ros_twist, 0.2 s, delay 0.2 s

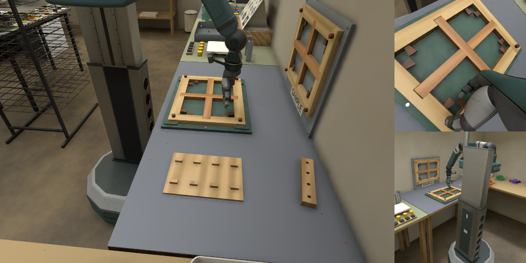R 137 564 875, 60 9 -80, -79 -11 -60, 28, tips 15 17 124, 15 76 125, 7 44 75. Base. Camera 951 599 1366, -78 -14 -62, -19 98 1

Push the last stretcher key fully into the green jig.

twist: {linear: {x: -0.011, y: -0.085, z: 0.133}, angular: {x: 0.00, y: 0.00, z: 0.00}}
gripper: {position: 0.069}
thumb: {thumb_x: 0.000, thumb_y: -0.063, thumb_z: -0.005}
index: {index_x: 0.000, index_y: 0.062, index_z: -0.006}
middle: {middle_x: 0.000, middle_y: 0.000, middle_z: 0.000}
cmd_vel: {linear: {x: 0.000, y: 0.000}, angular: {z: 0.00}}
